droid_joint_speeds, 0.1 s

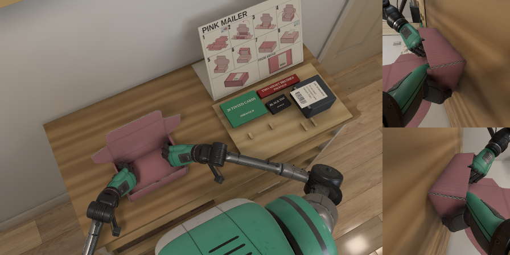R joints 29 49 -45 119 39 -41 -51, 503 -92 819, 73 -6 -69, 3 100 -5, 6, tips 11 36 123, 21 56 123, 5 56 124, -13 56 121, -27 58 109. L joints 18 42 -30 121 40 -49 -64, 501 114 828, 74 9 -66, -3 99 10, 11, tips 15 -35 124, 21 -62 125, 4 -60 125, -13 -58 122, -28 -59 109. Torso joints 228. Base. Camera 38 92 2004, 39 -21 -90, -46 -89 1

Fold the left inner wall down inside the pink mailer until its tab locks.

[0.00, 0.01, 0.00, 0.00, 0.00, 0.01, 0.00, 1.00, 0.000, 0.000, 0.000, 0.000, 0.000, 0.000, 0.000, 0.000, 0.000, 0.000, 0.000, 0.000, 0.000, 0.000, 0.000, -0.20, 0.16, 0.18, -0.07, 0.59, 0.54, -0.15, 1.00, 0.003, -0.040, -0.022, 0.000, 0.028, -0.009, -0.001, 0.014, 0.006, 0.000, 0.000, 0.000, 0.000, 0.000, 0.000, 0.000, 0.000, 0.000, 0.00]
